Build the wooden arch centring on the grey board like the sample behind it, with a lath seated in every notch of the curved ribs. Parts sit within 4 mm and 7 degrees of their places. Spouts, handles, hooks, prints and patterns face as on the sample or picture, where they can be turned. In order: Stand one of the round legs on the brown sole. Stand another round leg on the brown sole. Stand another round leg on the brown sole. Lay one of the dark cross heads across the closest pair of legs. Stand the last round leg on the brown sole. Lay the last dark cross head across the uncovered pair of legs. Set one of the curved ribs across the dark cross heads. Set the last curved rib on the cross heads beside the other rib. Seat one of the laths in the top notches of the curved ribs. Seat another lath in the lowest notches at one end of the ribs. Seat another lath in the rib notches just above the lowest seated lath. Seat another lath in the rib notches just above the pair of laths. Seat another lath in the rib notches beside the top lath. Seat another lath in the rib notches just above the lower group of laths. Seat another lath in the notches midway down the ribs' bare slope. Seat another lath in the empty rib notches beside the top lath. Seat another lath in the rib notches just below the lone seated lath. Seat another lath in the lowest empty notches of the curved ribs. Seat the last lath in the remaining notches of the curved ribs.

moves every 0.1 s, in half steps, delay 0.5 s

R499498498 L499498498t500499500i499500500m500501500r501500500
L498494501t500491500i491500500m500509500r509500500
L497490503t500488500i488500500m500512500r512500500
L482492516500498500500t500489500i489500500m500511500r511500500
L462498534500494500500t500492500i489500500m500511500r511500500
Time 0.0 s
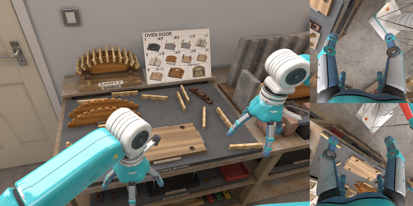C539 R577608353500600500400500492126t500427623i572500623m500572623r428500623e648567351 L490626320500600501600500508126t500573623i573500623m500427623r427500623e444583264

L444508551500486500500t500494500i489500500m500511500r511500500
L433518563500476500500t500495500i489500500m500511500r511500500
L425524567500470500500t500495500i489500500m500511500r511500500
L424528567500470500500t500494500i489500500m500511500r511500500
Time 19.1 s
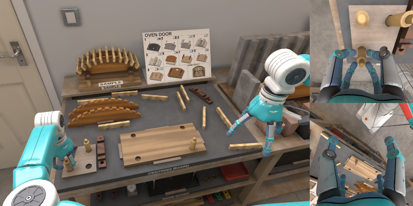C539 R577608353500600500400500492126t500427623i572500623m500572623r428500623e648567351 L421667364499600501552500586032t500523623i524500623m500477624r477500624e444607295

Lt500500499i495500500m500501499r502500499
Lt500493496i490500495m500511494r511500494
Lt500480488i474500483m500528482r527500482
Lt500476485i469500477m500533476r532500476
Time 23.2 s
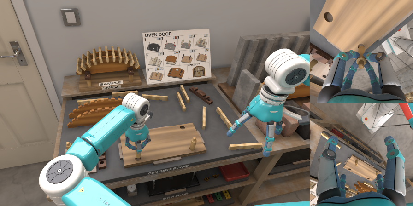C539 R577608353500600500400500492126t500427623i572500623m500572623r428500623e648567351 L488659377500600501597500524015t500515623i516500622m500487622r487500622e453611313

L499522498t500476484i468502476m501531478r531502477
L499528498t500473481i465502471m501534473r534502473
L499528498t500471478i462502466m501537469r537502468
L499526496t500470477i461502464m500538467r538502466
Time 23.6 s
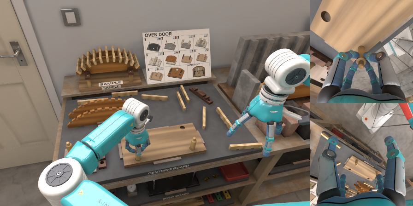C539 R577608353500600500400500492126t500427623i572500623m500572623r428500623e648567351 L488664376500600503597499524015t500515623i516500622m500487622r487500622e452613312

Li462500466m500538464r538500464
L499520498498500501500
L499514498
L499506498t500477485i468500477m500532476r531500476
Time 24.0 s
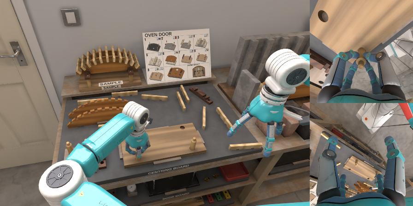C539 R577607352500600500400500492126t500427623i572500623m500572623r428500623e648567351 L488667377500600504597499524015t500515622i516500622m500487622r487500622e452614311

L499502498t500491496i487500494m500512494r512500494
L499498498t500501500i501500500m500499500r499500500
Lt500502500i502500500m500498500r498500500
Lt500503500i502500500m500498500r498500500
Lt500503500i503500500m500497500r497500500
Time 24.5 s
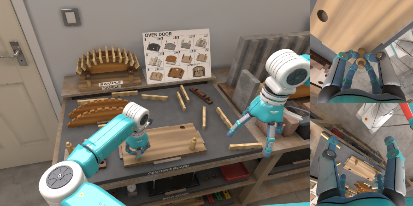C539 R577608352500600500400500492126t500427623i572500623m500572623r428500623e648567351 L488667376500600505597499524014t500515622i516500622m500487622r488500622e452614311

Lt500505500i504500500m500494500r493500500
Lt500503500
hold
L501494498m500497501r498500501
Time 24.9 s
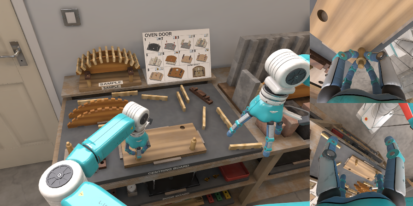C539 R577608353500600500400500492126t500427623i572500623m500572623r428500623e648567351 L488666376500600504597499524019t500517623i518500623m500485622r485500622e452614311

L501490498r499500501
L500482500
L500464500
L499448498
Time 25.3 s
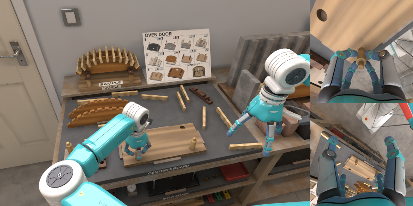C539 R577607353500600500400500492126t500427623i572500623m500572623r428500623e648567351 L488667376500600504597500524029t500522623i522500623m500480622r480500622e452614311

L498444486500502500500
L494448473500506500500
L486452450498514499500
L480458431496518499500t500505500i504500500m500496500r496500500
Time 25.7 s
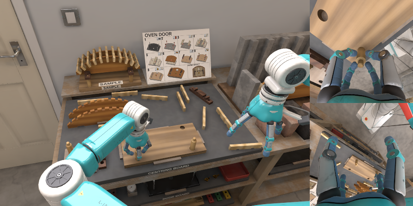C539 R577608353500600500400500492126t500427623i572500623m500572623r428500623e648567351 L488665376500600504597500524031t500522623i523500623m500478623r478500623e452614311

L480472429496518499500
L484484442496514501500
L490498465498508501500t500501500
L496506487
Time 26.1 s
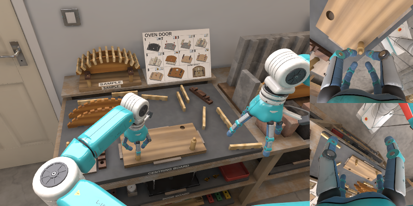C539 R577608353500600500400500492126t500427623i572500623m500572623r428500623e648567351 L487655374500600504598500522031t500522623i523500623m500478623r478500623e451608310

hold
hold
hold
hold
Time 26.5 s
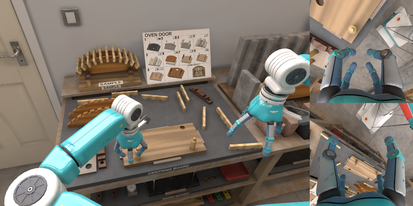C539 R577607353500600500400500492126t500427623i572500623m500572623r428500623e648567351 L483649360500600501600500510039t500527623i526500623m500474623r474500623e445602298

hold
B499500504
B496500514
B492500531
L498496492 B487500547
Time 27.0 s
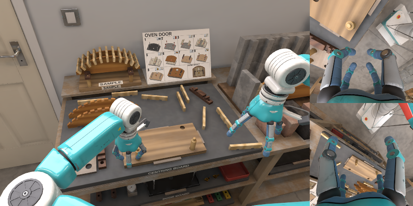C539 R577608353500600500400500492126t500427623i572500623m500572623r428500623e648567351 L483650358500600501600500508040t500527623i526500623m500474623r474500623e445602296

R498496494 B484502558
L499498496 B482503567
R499500502 B481504576
B481505582
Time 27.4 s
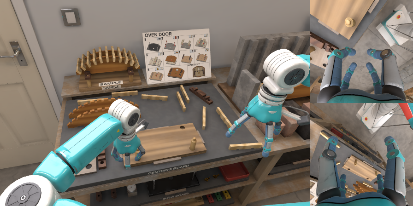C539 R576608352500600500400500491126t500427623i572500623m500572623r428500623e647567351 L482650357500600501600500510040t500527623i526500623m500474623r474500623e445602294

R499498498 L499496498 B482507582
B484509577
B487511566
B492513551
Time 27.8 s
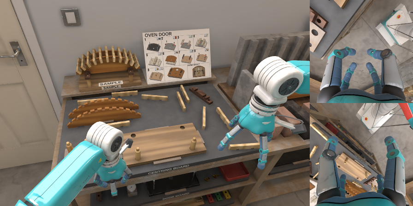C539 R565608341500600500403500475126t500427623i572500623m500572623r428500623e637567352 L471650331500600501597500525040t500527623i526500623m500474623r474500623e444602267

L501500502 B497514533
L499500504 B507515521
R501498502 B520516519
B535517514
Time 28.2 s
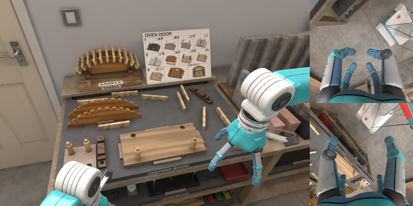C539 R555608329500600500409500459126t500427623i572500623m500572623r428500623e624567352 L464649303499600501591500541040t500527623i526500623m500474623r474500623e449602235

R498500507 L500502506 B547516514
B556515521
L499498498 B561515526
B563516527
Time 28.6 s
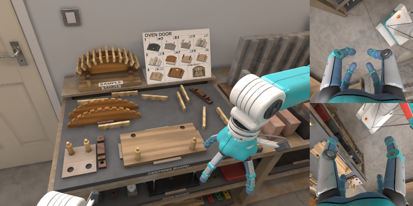C539 R547607325500600500414500449126t500427623i572500623m500572623r428500623e613567354 L460649288499600501586500552040t500527623i526500623m500474623r474500623e453602218

B560516524
B553517517
L502496499 B543517507
B530518497
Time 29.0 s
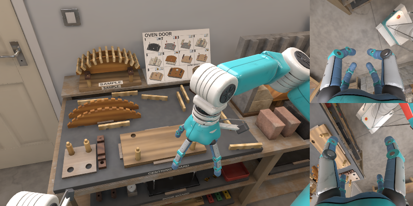C539 R528607336500600500420500440126t500427623i572500623m500572623r428500623e592567371 L446650290499600501579500561040t500527623i526500623m500474623r474500623e448602217

B516519485
L505494496 B509519471
B510518466
B514517456
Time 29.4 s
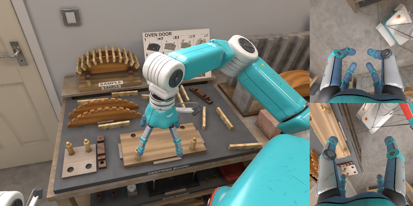C539 R505608347500600499429500430126t500427623i572500623m500572623r428500623e564567390 L430650290499600501571500571040t500527623i526500623m500474623r474500623e442602218

L498500501 B518516436
R503498503 L501498504 B521515418
L502498506 B524512407
B526510399
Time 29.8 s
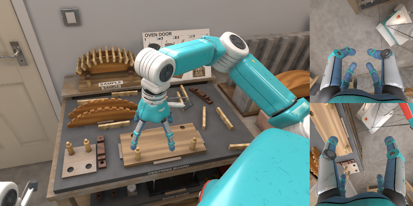C539 R503607351500600500428500430126t500427623i572500623m500572623r428500623e558567395 L426649296499600501571500570040t500527623i526500623m500474623r474500623e437602223

B527508397
B528505399
B527502406
L501498502 B525500417
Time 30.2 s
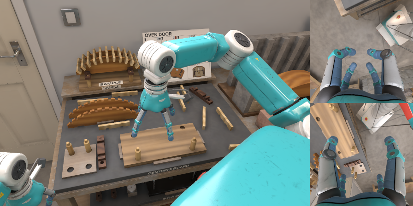C539 R505608363500600500421500439126t500427623i572500623m500572623r428500623e563567400 L422650316499600501579500561040t500527623i526500623m500474623r474500623e426602240

B521498434
L499496498 B517496454
L498496494 B512494473
B506492491
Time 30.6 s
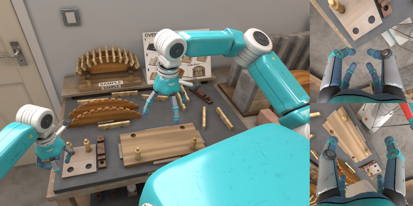C539 R514608382500600500409500459126t500427623i572500623m500572623r428500623e579567404 L423650355500600501591500542040t500527623i526500623m500474623r474500623e410602279

R498496494 L500496492
hold
L499498498
hold
